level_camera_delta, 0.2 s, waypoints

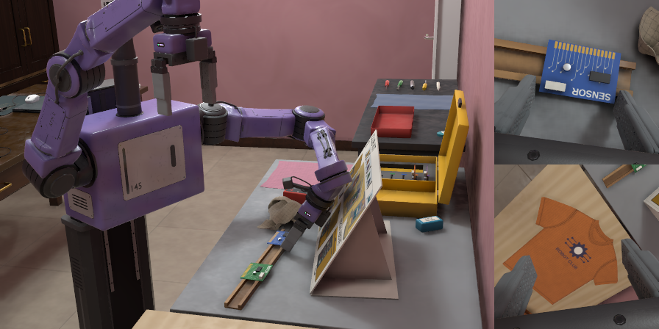R -117 268 1142, 0 100 0, 69 0 72, 94. L 87 735 1557, -48 86 19, 37 0 93, 86. Base. Camera 756, -1 32 95, 100 4 0

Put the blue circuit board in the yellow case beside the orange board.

R500500500 L500500500501500500497 B500500500
